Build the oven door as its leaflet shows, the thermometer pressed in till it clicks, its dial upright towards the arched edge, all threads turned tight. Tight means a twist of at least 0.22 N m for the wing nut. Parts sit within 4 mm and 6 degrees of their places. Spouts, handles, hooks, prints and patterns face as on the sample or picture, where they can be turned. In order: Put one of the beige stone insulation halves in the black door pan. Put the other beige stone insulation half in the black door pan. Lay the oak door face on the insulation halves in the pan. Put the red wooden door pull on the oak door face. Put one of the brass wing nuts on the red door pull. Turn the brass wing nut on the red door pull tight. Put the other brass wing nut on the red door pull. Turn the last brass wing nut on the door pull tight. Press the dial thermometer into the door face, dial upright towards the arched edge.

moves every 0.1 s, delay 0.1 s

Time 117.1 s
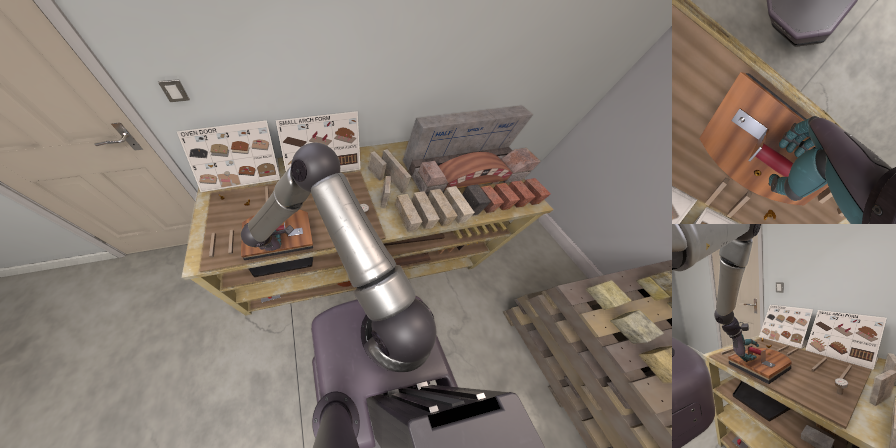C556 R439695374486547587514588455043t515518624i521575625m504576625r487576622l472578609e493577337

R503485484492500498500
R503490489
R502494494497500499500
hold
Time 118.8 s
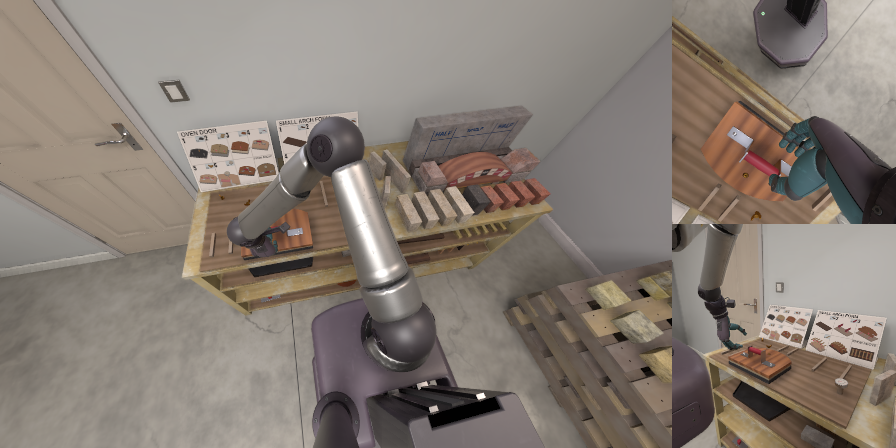C556 R442676356487557581516582445042t515518624i521575625m504576625r487576622l472578609e502560331

hold
hold
B503505500
B509514500
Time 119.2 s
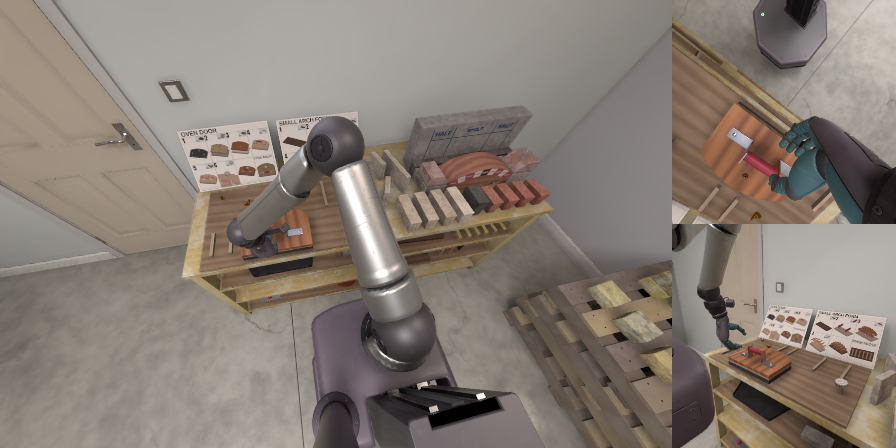C556 R442676356488557581516582445042t515518624i521575625m504576625r487576622l472578609e502560331

B515525500
B520534500
B525542500
B529549501
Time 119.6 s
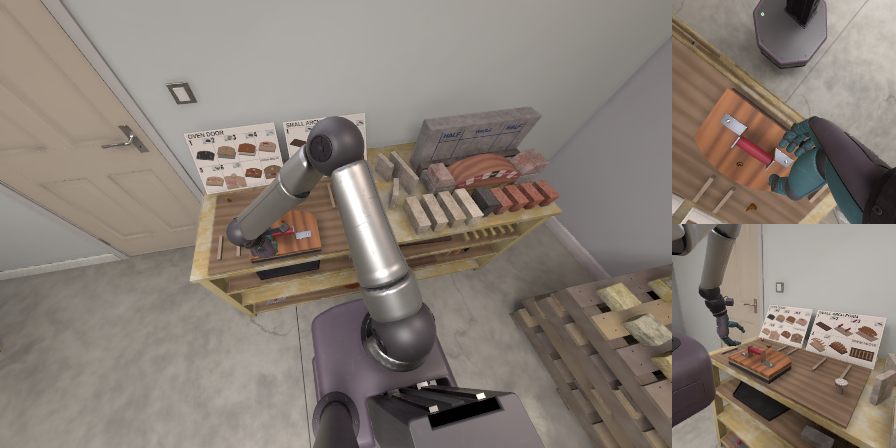C556 R442675356487557581516582445042t515518624i521575625m504576625r487576622l472578609e504560330

B532554501
B534557500
B535558500
B535558500
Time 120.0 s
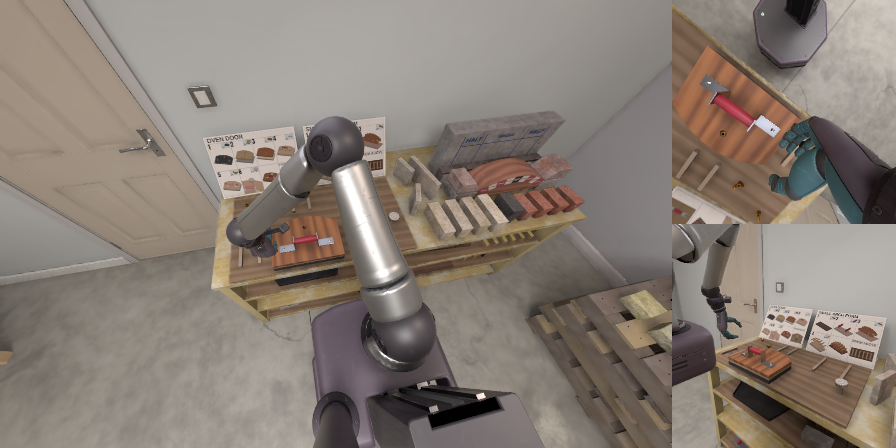C556 R442676356488557581516582445042t515518624i521575625m504576625r487576622l472578609e505560330

B533555501
B530551500
B527546500
B523539500
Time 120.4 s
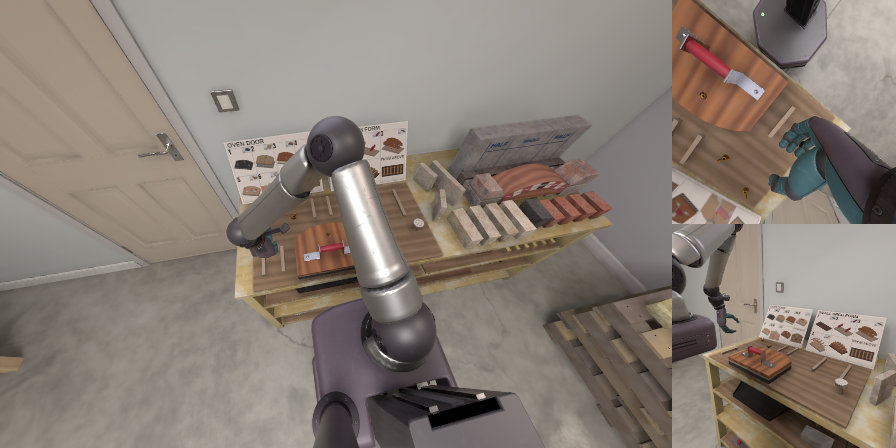C556 R443676355488557581516582445042t515518624i521575625m504576625r487576622l472578609e505560330

B518530501
B512520500
B506510500
hold
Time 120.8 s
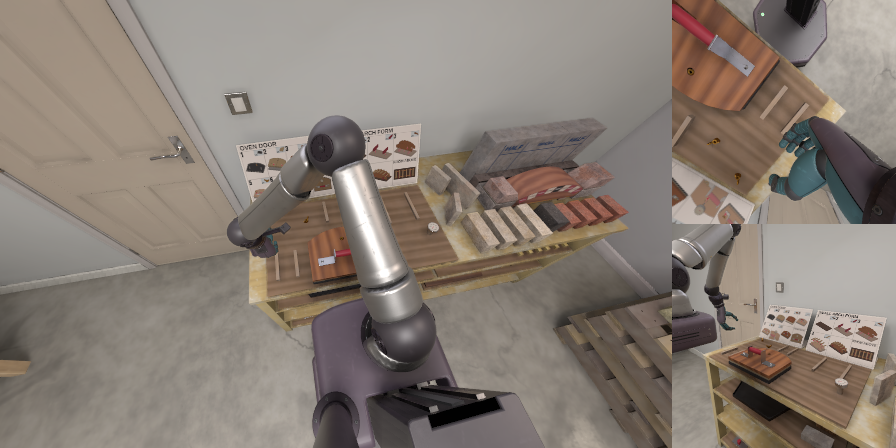C556 R443676355488557581516582445042t515518624i521575625m504576625r487576622l472578609e504560330

hold
hold
hold
hold
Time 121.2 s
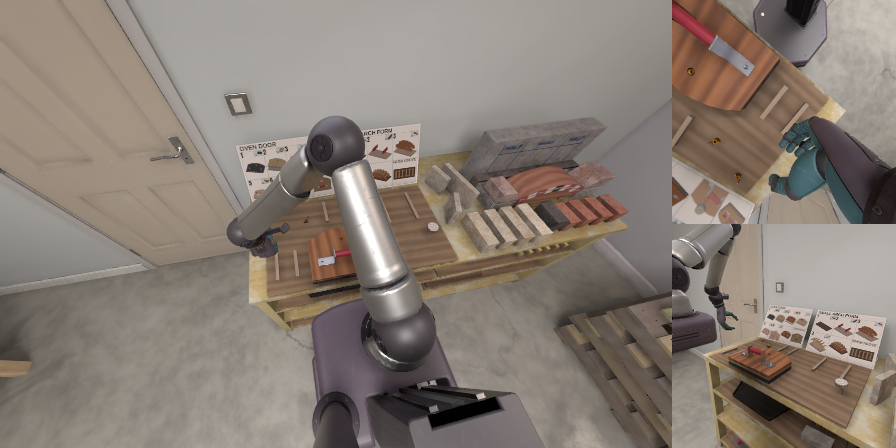C556 R442675356488557581516582445042t515518624i521575625m504576625r487576622l472578609e502560331

hold
hold
R502500500500502501500t500501500m500499500r500499500l500499500
R504503506497509505500t500505500i500496500m500495500r500495500l500496500
R506508514494519509500
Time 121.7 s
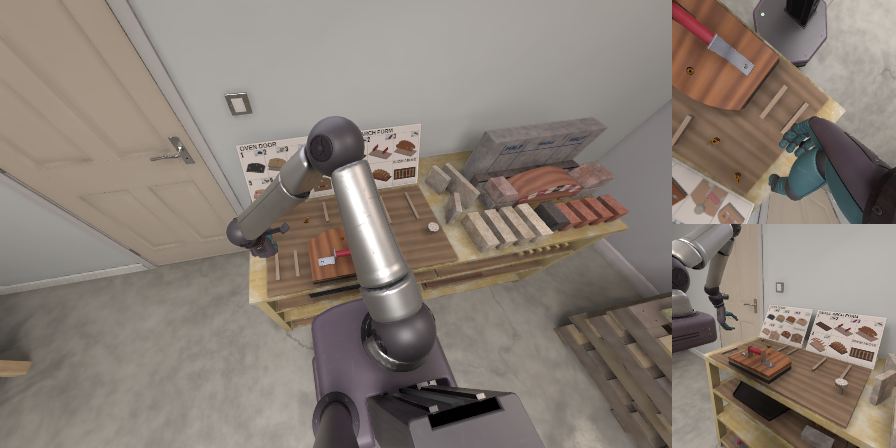C556 R442676356488557581516582445042t515518624i521575625m504575625r487575622l472578609e502560331

R509512521491527513500t500504500m500495500r500495500l500495500
R511514525490533516500t500504500i500497500m500495500r500495500l500495500
R512515526489535517500t500504500i500497500l500495500
R512515527489536518500t500504500i500497500
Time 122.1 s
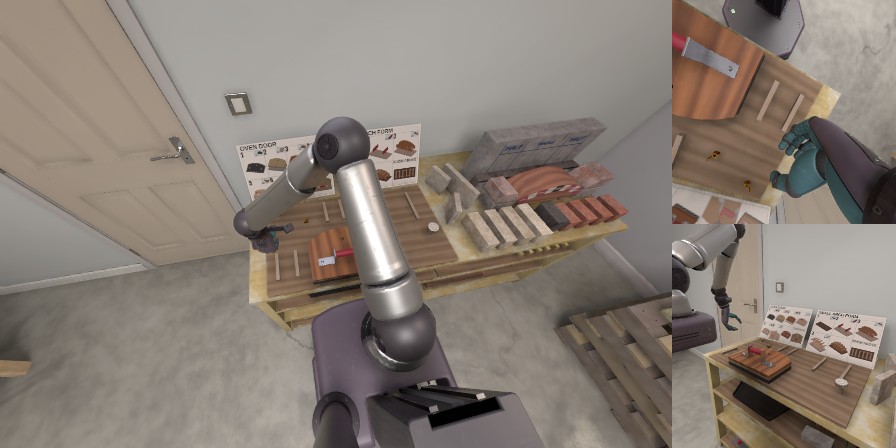C556 R445679361501562578492578438032t515523624i521571625m504569625r487569622l472572609e506563335

R512515528489536518500i500497500
R513515528489536518500t500506499m500498500e527518520
R513515528489536517500t500501500m500499500
R513515529489535517500t501509498i500497500m500498500
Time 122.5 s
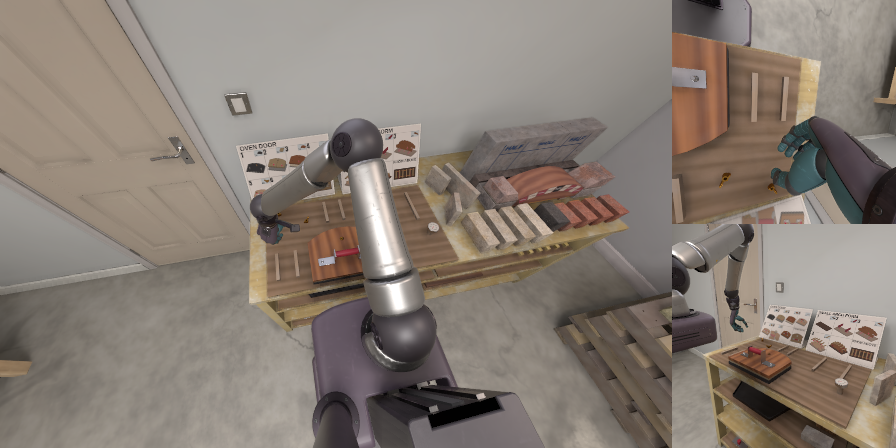C556 R449685369517573566454565440024t515528624i521567625m504566625r487567622l472569609e513567340

R514515528489535518500t500498500i500500501m500501500
R514515529489536518500
R515515529489536518500t499495501i500501500
R515515529489536517500
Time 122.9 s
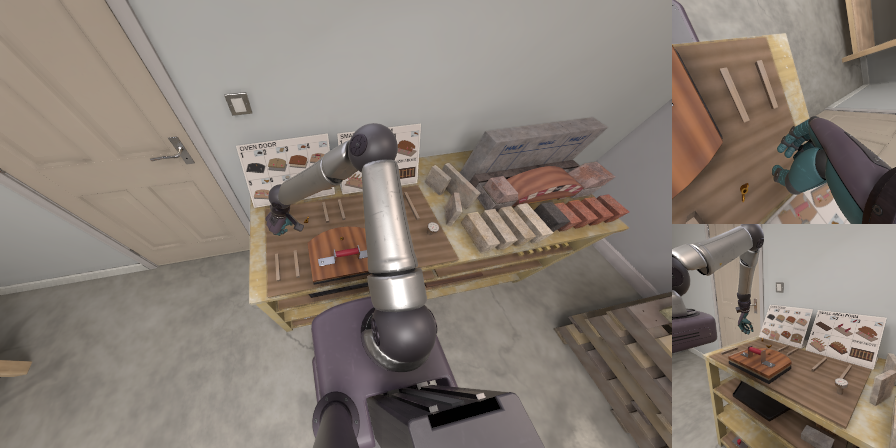C556 R453690378524584548423547457022t515530624i521566626m504566625r487567622l472569609e522573346

R515515529489536517500
R515515529489536518500
R516516529489536518500
R517516529489536518500
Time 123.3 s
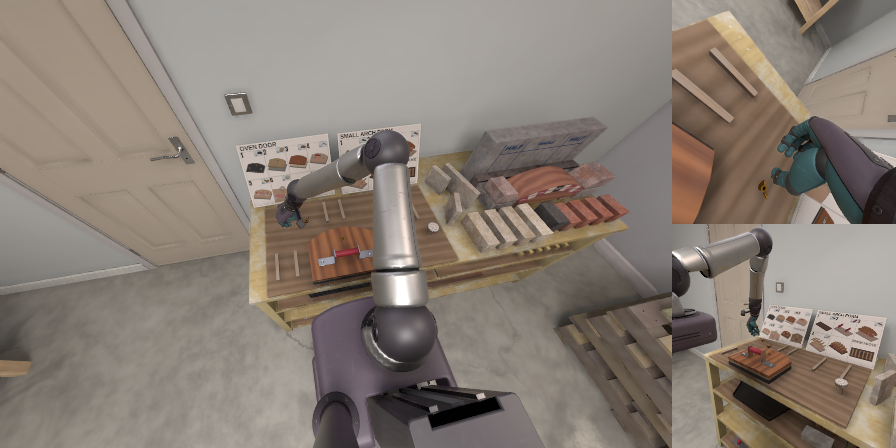C556 R457696386523593528404527488024t515527624i521566625m504567625r487567622l472569609e530579350

R517516528489536517500
R517516528489535517500
R517517530491530515500
R517518530493525512500
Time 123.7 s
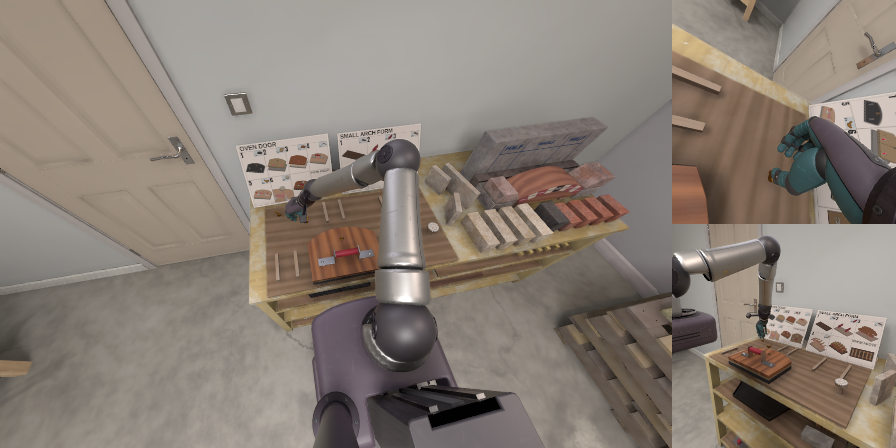C556 R462701394511599509403509524024t515527624i521566625m504567625r487567622l472569609e538587352

R514515524495517508500
R510510516497510505500
R505505507499505503500
hold
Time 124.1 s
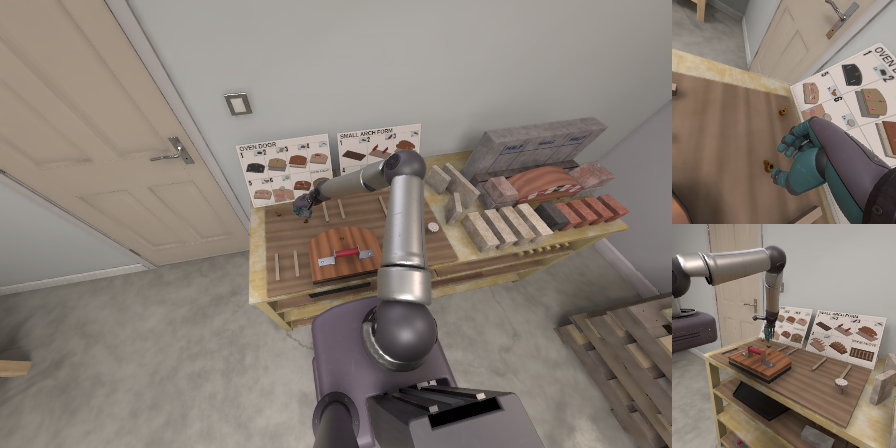C556 R466706402501600500411501545024t515527624i521566625m504567625r487567622l472569609e544595354

R501500500
hold
hold
R501503499
R501506499
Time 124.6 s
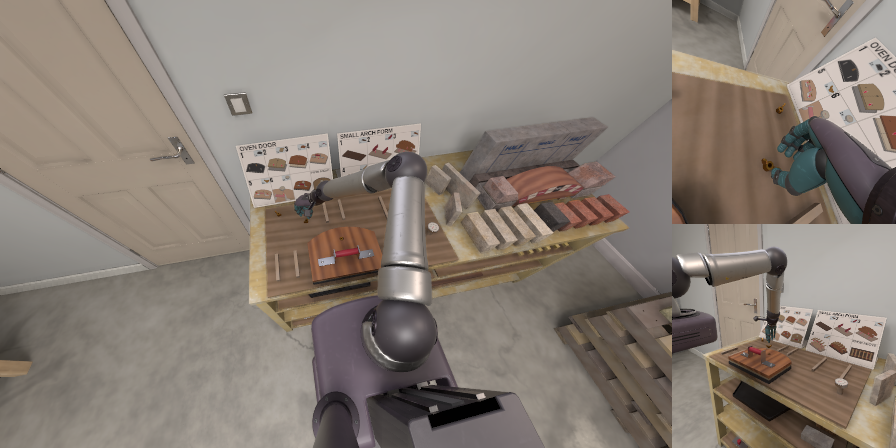C556 R466707403500600500412500547024t515527624i521566625m504567625r487567622l472569609e545596354

R500513499
R500518499500499500500
R500522500
R500524499
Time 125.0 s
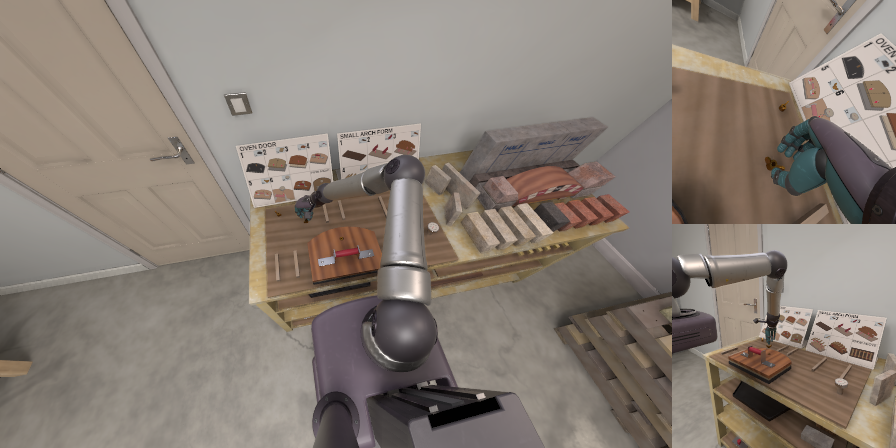C556 R466711403500600500411500546024t515527624i521566625m504567625r487567622l472569609e545599354

R500520499
R500515499
hold
hold
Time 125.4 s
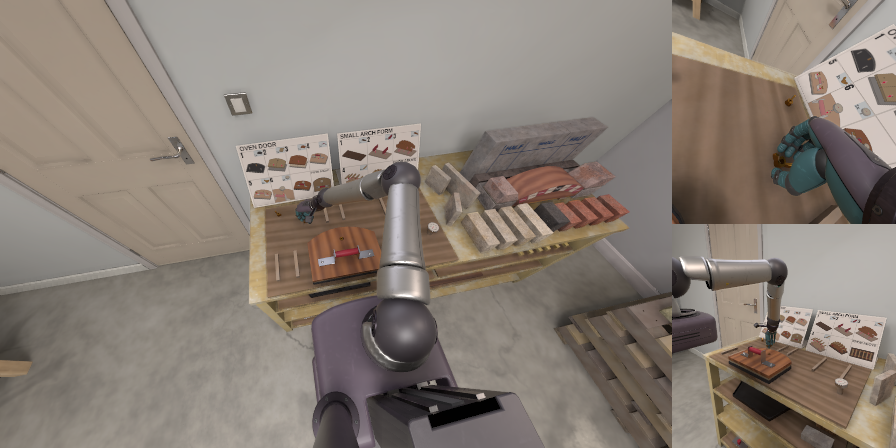C556 R466717403500600500411500546024t515527624i521566625m504567625r487567622l472569609e544605355

R501501499
Rt500505500i500496500m500495500r500495500l500495500
hold
Ri500496500r500495500l500494500
Rt500506500i500496500m500495500r500495500l500494500
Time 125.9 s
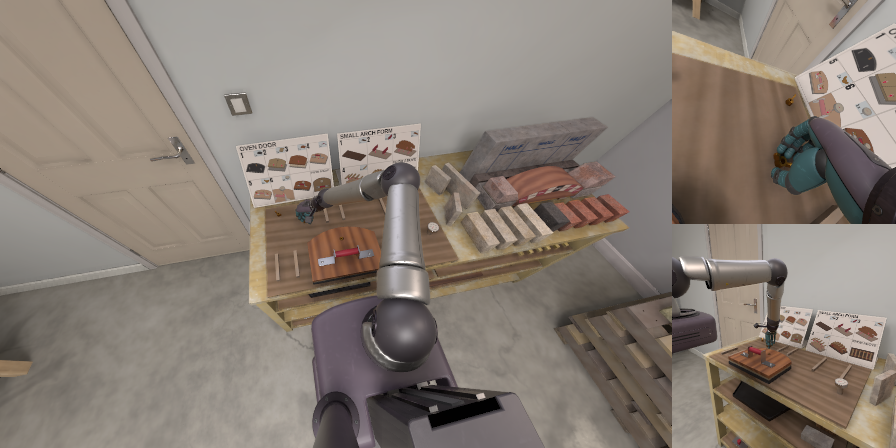C556 R466718403500600500411500546020t515528625i521564625m504563625r487563622l472565609e544605356

Ri500496500m500495500r500495500l500494500
Rt500507499i500496500m500495500r500495500l501494500
Rt500508499i500495500m500495500r500495500l501494500
Ri500495500m500495500r500495500
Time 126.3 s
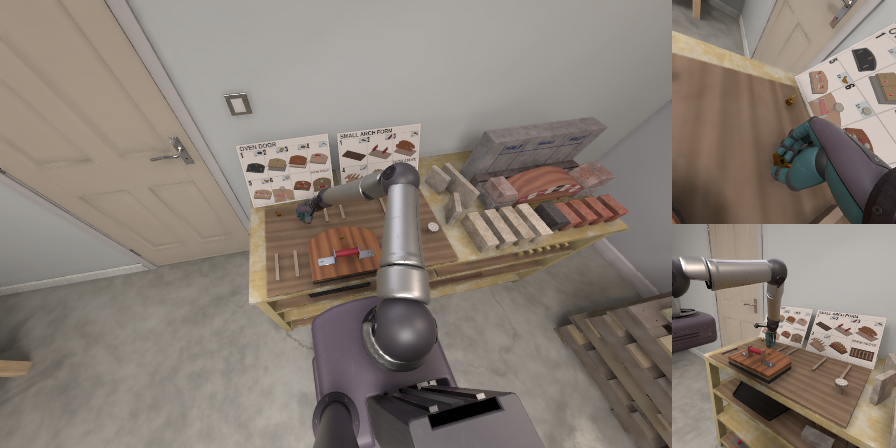C556 R466717403500600500411500546013t515531625i521559625m504558625r487557622l472558609e544605356

Rt500502499i500497500m500501500r500495500l500497500
R500502499t500509497i500497498m500498498r500497500l500499500
Rt501517495i500495498m500497498
Rt502522493i499492497m500494498
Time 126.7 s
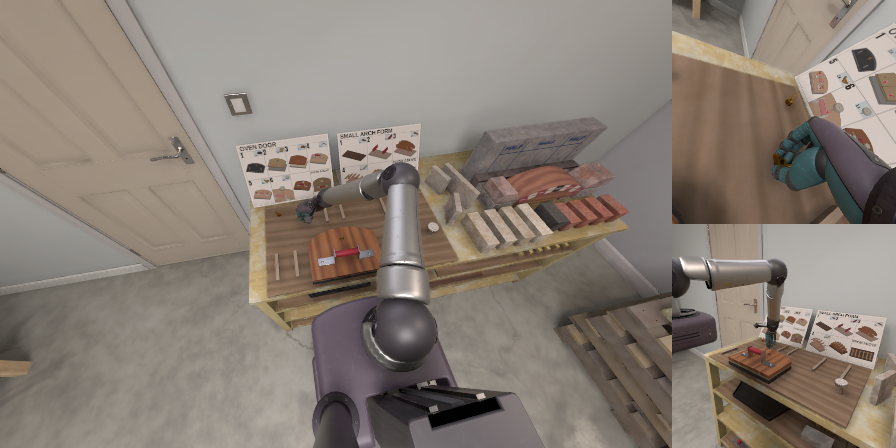C556 R466718403500600500411500546010t515531625i521556626m504557625r487552622l472553610e544605356

Ri499492497
Ri499491497m501492497
Rr500499500l500499500
hold
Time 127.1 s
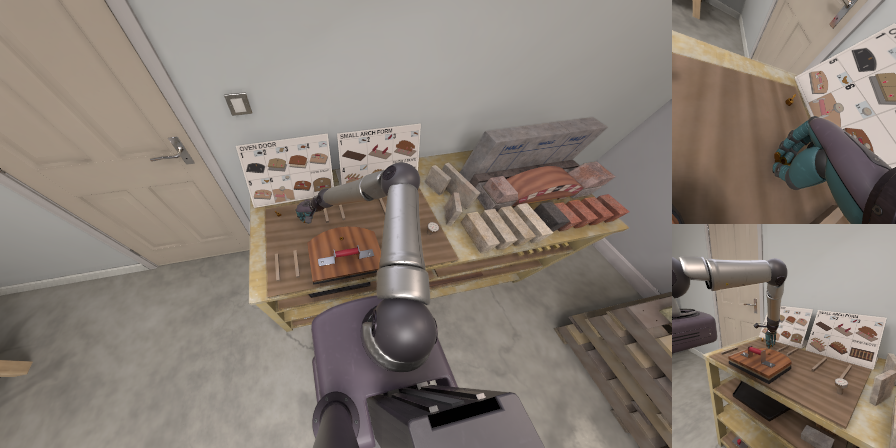C556 R466718404500600500411500546006t516535624i521556625m504557625r487551622l473553610e544606356

hold
R502495498
R503487497500501500500
R507473495
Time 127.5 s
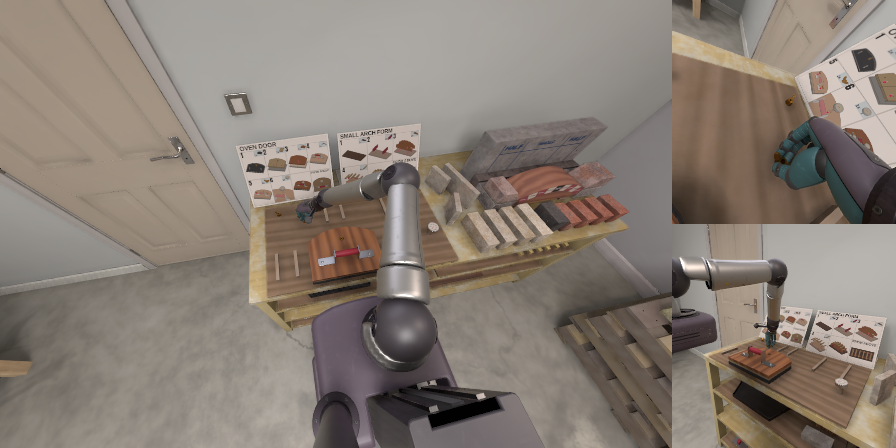C556 R466717403500600500411500546006t516535624i521556625m504557626r487551622l472552610e544605355

R511459492500502500500t499512496i500494498m500493497
R518448488500503500500t498512496
R523442484500505500500
R528441480500506500500t498513496i499493497
